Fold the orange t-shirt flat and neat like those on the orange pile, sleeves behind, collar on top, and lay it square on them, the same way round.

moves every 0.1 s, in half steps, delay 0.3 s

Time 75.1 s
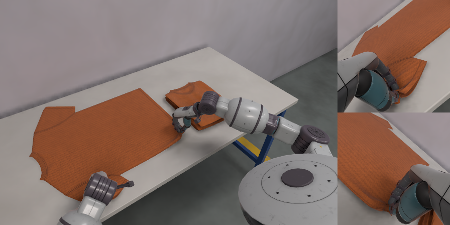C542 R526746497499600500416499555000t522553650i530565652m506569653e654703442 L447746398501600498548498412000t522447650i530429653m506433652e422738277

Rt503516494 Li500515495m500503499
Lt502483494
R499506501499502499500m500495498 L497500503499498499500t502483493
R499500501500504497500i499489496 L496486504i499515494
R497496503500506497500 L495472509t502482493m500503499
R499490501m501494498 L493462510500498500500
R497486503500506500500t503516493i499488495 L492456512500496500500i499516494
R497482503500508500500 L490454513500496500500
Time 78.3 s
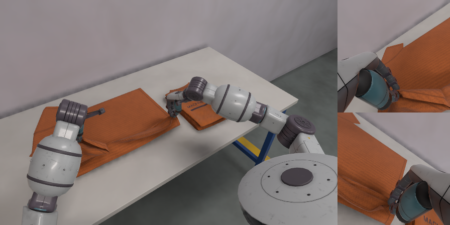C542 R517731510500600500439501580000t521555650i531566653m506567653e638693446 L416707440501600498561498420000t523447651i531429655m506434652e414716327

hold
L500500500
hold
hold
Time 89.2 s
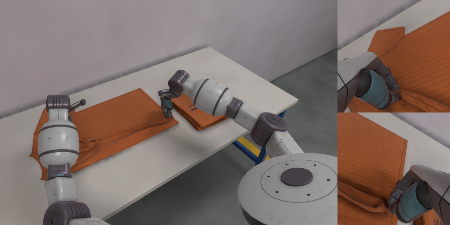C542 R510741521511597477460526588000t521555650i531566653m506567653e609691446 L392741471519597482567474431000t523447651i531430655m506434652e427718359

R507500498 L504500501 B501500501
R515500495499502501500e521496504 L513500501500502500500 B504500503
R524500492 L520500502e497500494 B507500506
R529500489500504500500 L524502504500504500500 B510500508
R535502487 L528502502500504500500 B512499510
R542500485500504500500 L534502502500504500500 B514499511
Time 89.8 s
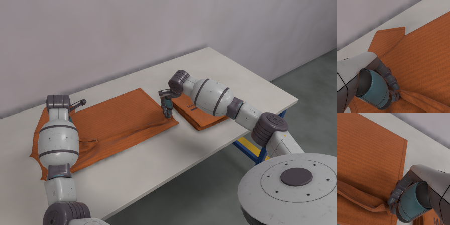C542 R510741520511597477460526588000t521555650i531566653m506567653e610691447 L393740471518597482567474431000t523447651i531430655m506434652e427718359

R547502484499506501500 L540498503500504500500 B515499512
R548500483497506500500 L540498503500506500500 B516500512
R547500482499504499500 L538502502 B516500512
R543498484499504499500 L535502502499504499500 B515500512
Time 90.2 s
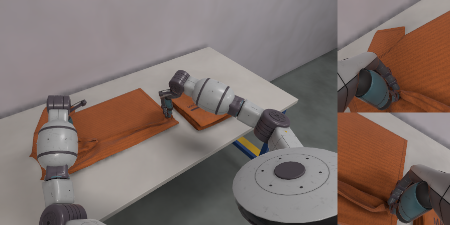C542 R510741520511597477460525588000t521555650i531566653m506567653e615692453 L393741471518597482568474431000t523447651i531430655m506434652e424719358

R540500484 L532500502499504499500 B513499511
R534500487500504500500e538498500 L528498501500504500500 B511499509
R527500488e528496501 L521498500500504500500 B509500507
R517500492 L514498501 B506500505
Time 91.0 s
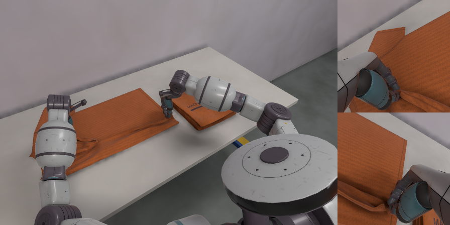C542 R510741521511597477460525588000t521555650i531566653m506567653e621693466 L393741472518597482567475431000t523447651i531430655m506434652e419723358

R509502495 L508502501 B503500503
R513502497 L510502502500502500500 B504500503
R514502495500502500500 L513500502 B505500504
R519500494 L517500501500502500500 B506500504
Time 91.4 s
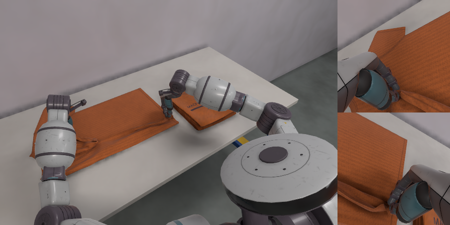C542 R510741520511597476460526588000t521555650i531566653m506567653e621694466 L393740471518597482568474431000t523447651i531430655m506434652e419723358

R519500491500502500500 L518500500500502500500 B507500505
R523500493 L518502500499502498500 B508499506
R525502492499502498500 L520500501499504498500 B508499507
R528500489499504498500 L523500502 B509500507
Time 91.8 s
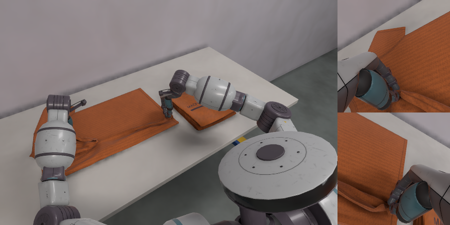C542 R510741520511597476460526588000t521555650i531566653m506567653e622694468 L393741471518597482568475431000t523447651i531430655m506434652e418724358

R529500488500504500500 L524500503500504500500 B509500508
R531498487500504500500 L523500502 B510500508
R531502487e534496498 L525500502500504500500 B511499509
R535500489500504500500 L528498503 B511500509
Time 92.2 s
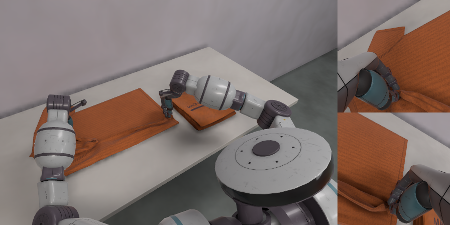C542 R511741520511596476460526588000t521555650i531566653m506567653e623695472 L393741471518597482567474431000t523447651i531430655m506434652e416725359

R534500488 L530500502500504500500 B511500509
R536500487499504498500 L528500500 B511500509
R535498486499504498500 L527500499499504498500 B512499509
R536500488 L527502502499504498500 B512499509
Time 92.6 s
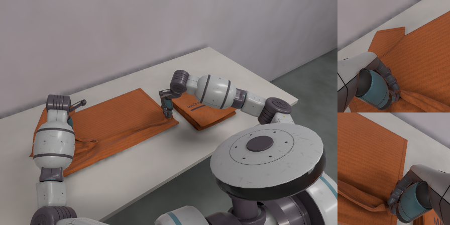C542 R510741520511597477460526588000t521555650i531566653m506567653e625694477 L393741471518597482567474431000t523447651i531430655m506434652e414726359

R534502489500504500500 L528502504500504500500e502502499 B511499509
R533502488 L530500503500504500500e500500497 B511500509
R534498485498504501500 L527498500 B511500509
R532500486 L527498500500504500500 B511500508
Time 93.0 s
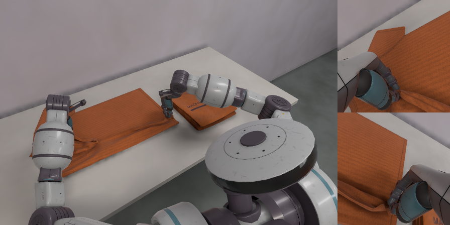C542 R511741520511597477460526588000t521555650i531566653m506567653e626695481 L393741471518597482567474431000t523447651i531430655m506434652e412728359

R532502489499504498500 L526502501 B510500508
R530500491 L524500503 B510500508
R527498490 L523500501499502498500 B509499508
R524498488500502500500 L520498501499504498500 B508499507
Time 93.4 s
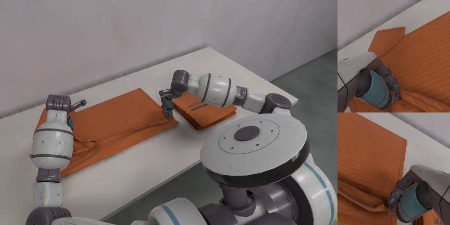C542 R511741520510597476460526588000t521555650i531566653m506567653e628695486 L393741471518597482567474431000t523447651i531430655m506434652e410728359

R525500490500504500500 L520500501 B508500506
R523500491 L518498502500502500500 B507500505
R519500492 L516500502500502500500 B507500505
R516500494499502498500 L513500501 B505500505
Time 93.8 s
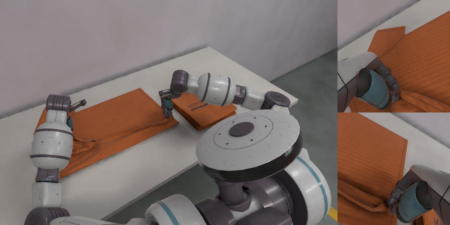C542 R510741520511597477460526588000t521555650i531566653m506567653e628696489 L393741471519597482567474431000t523447651i531430655m506434652e408729360

R514500496e513492498 L512500499500502500500 B505500504
R511500495 L509502499 B503500503
R508498497 L507500500 B503500502
R504500499
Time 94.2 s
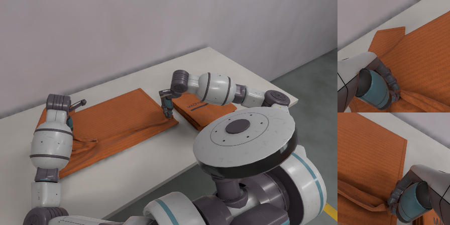C542 R511741520511597477460526588000t521555650i531566653m506567653e628696492 L393740471518597482568474431000t523447651i531430655m506434652e407730360

hold
hold
R502500499
hold
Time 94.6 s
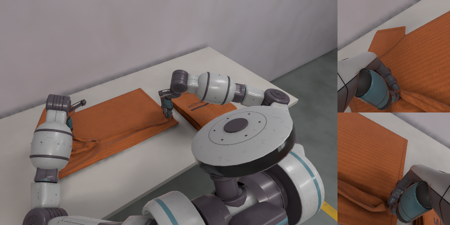C542 R510741520512597476460526588000t521555650i531566653m506567653e628695493 L393741471518597482568474431000t523447651i531430655m506434652e406730360

R500500500
hold
hold
hold
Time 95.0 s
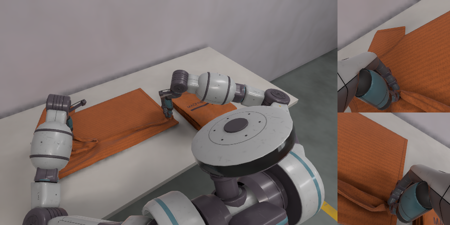C542 R511741520512596476460526588000t521555650i531566653m506567653e629695493 L393741471518597482567474431000t523447651i531430655m506434652e406730360

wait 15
E490505
E464518
E431535
E404548
E395553
E408546
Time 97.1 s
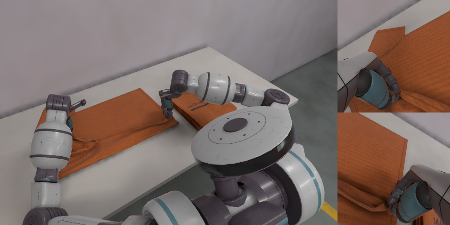C542 R511741520512596476460526588000t521555650i531566653m506567653e628695493 L393741471518597482567474431000t523447651i531430655m506434652e406730360

E439531
hold
hold
hold
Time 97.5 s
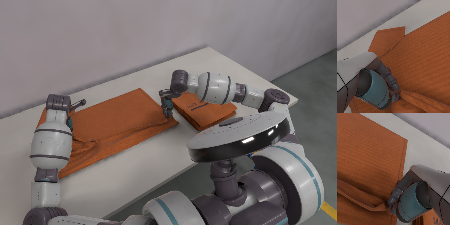C542 R511741520512596476460526588000t521555650i531566653m506567653e628695493 L393741471518597482567474431000t523447651i531430655m506434652e406730360

hold
hold
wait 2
Le486478489
Le471456477
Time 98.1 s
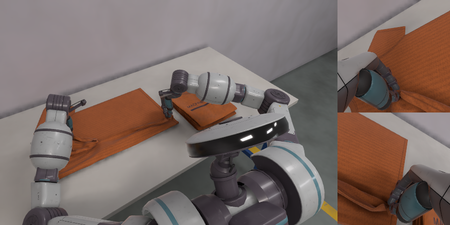C542 R511741520512596476460526588000t521555650i531566653m506567653e628695493 L393741471518597482567474431000t523447651i531430655m506434652e406730360

Le465442472
L500498500e468440473
Le471440473
Le474440476
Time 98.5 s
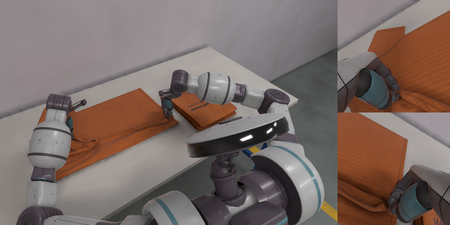C542 R511741520512596476460526588000t521555650i531566653m506567653e628695493 L393741471518597481567474431000t523447651i531430655m506434652e404726358

Le476442477
Le478440481
L500498500e482442482
Le484442483
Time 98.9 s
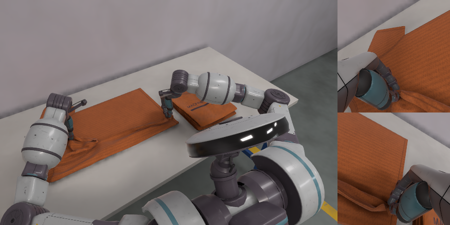C542 R511741520512596476460526588000t521555650i531566653m506567653e628695493 L393741471518596481567474431000t523447651i531430655m506434652e398714353

L500498500e486440489
Le488448488
hold
hold
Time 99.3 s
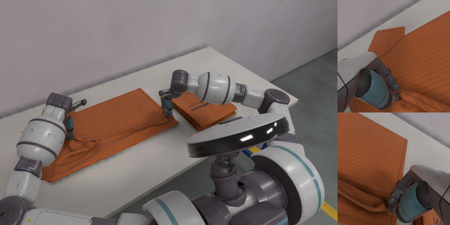C542 R511741520512596476460526588000t521555650i531566653m506567653e628695493 L393741471518597481567474431000t523447651i531430655m506434652e394702350

hold
hold
hold
hold
hold
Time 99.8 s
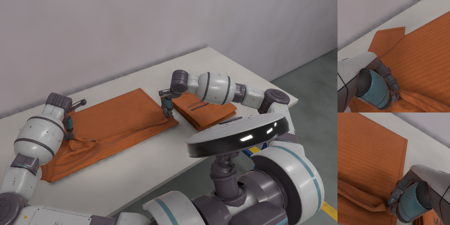C542 R511741520512596476460526588000t521555650i531566653m506567653e628695493 L393741471519597482567474431000t523447651i531430655m506434652e393696349

R498498504495500497500 L496496505497500496500
R497498505489498495500 L493494510492500494500
R494496508486498493500 L491492514489500490500
R494498508482496491500 L490494515486500487500
R493496510480496490500 L489492514485500486500
R493498510478496489500 L488494516485500486500
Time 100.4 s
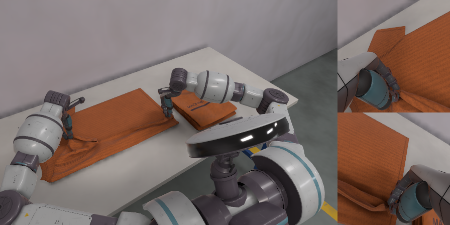C542 R510741521514595472460531586000t521555650i531566653m506567653e627694493 L392740472522595478567470432000t523447651i531430655m506434652e393695351

R493500510478496489500 L488496516485500486500
R495502511477496489500 L488500516483500485500e517486553
R493502510477498489500 L489502517483500485500
R493502510479498488500 L489504514485500486500
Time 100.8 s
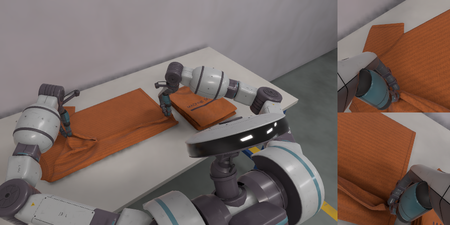C542 R509740522520590461460544581000t521555650i531566653m506567653e620694495 L390738474530591470564458435000t523447651i531430655m506434652e395694360

R494504508481496489500 L489510513486500487500
R495504506482496491500 L490510511486500487500
R496504507484498492500 L493508510487500489500
R497504505487498494500 L496506507490500493500
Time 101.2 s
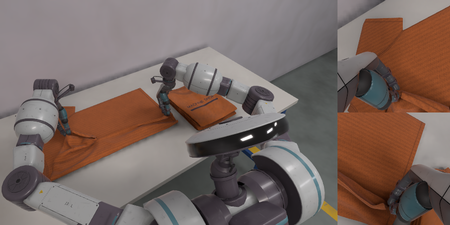C542 R508740523529579446463561570000t521555650i531566653m506567653e611694496 L388739477541582459557442442000t523447651i531430655m506434652e399692371

R498502504494498495500 L498504504495500497500
L499502502498500499500
R500498500500500500500
hold
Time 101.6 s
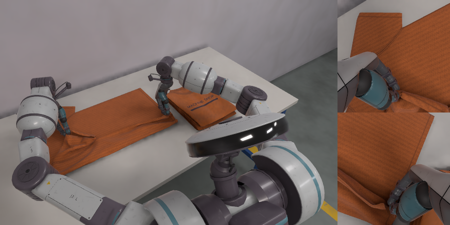C542 R508741524534571438466570562000t521555650i531566653m506567653e603694496 L387740479547575453553434447000t523447651i531430655m506434652e403692380

hold
hold
hold
hold
